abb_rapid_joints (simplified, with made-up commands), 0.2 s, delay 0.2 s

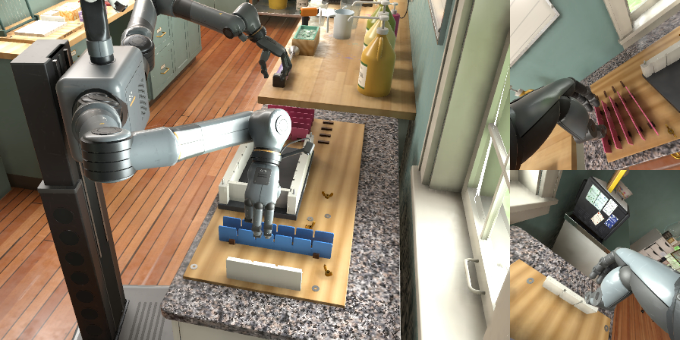R joints 79 91 -78 121 79 -113 145, 488 -410 179, -2 -3 -100, -21 -98 3, 27, tips 17 25 123, 25 69 125, 6 68 124, -13 40 66. L joints 81 115 -80 130 87 -49 34, 519 365 215, 0 0 -100, -100 10 -1, 39, tips 17 -19 123, 26 -74 125, 6 -74 124, -15 -74 121. Torso joints 688. Base. Camera 474 -1245 874, -1 84 -55, 100 2 0
T_ROB_R: MoveAbsJ [78.6,91.4,-78.1,120.7,78.9,-112.7,144.7], v10, fine, tool0;
T_ROB_R: g_MoveTo 27.1;
T_ROB_R: Set_thumb [16.8,24.9,123.5];
T_ROB_R: Set_index [25.5,68.7,125.0];
T_ROB_R: Set_middle [5.6,68.2,124.5];
T_ROB_R: Set_ring [-13.1,40.0,66.5];
T_ROB_L: MoveAbsJ [81.1,115.3,-79.6,130.0,86.7,-48.6,34.3], v10, fine, tool0;
T_ROB_L: g_MoveTo 38.7;
T_ROB_L: Set_thumb [16.7,-19.0,123.4];
T_ROB_L: Set_index [26.0,-74.1,125.0];
T_ROB_L: Set_middle [5.6,-74.3,124.3];
T_ROB_L: Set_ring [-15.0,-73.9,121.0];
Set_torso [687.7];
Set_base [0.0,0.0,0.0];

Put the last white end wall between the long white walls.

T_ROB_R: MoveAbsJ [71.3,88.1,-82.3,120.2,71.0,-107.8,149.1], v200, fine, tool0;
T_ROB_R: g_MoveTo 29.9;
T_ROB_R: Set_thumb [16.8,23.1,123.4];
T_ROB_R: Set_index [25.4,70.3,125.0];
T_ROB_R: Set_middle [5.6,69.8,124.5];
T_ROB_R: Set_ring [-13.1,40.0,66.6];
T_ROB_L: MoveAbsJ [81.1,115.5,-79.6,130.1,86.7,-48.5,34.2], v10, fine, tool0;
T_ROB_L: Set_thumb [16.7,-19.1,123.4];
T_ROB_L: Set_index [26.2,-74.6,125.0];
T_ROB_L: Set_middle [5.6,-74.3,124.2];
T_ROB_L: Set_ring [-15.3,-74.7,121.0];
